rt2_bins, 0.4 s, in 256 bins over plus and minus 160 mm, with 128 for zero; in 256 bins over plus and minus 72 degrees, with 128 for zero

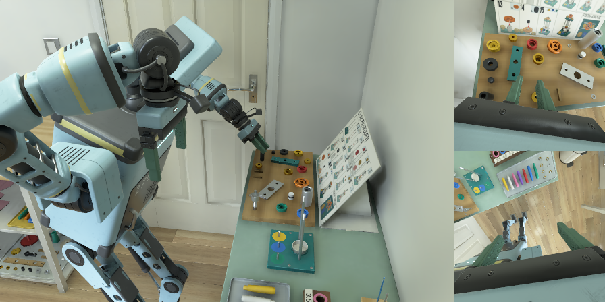R 328 -281 509, 0 0 -100, 0 -100 0, 110. L 362 475 100, 70 -8 -71, -11 -99 1, 29. Base. Camera 633 -846 904, -27 81 -52, 95 30 -2

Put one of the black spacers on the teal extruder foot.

0 128 128 128 128 128 128 0 116 147 125 128 128 127 189 128 128 128
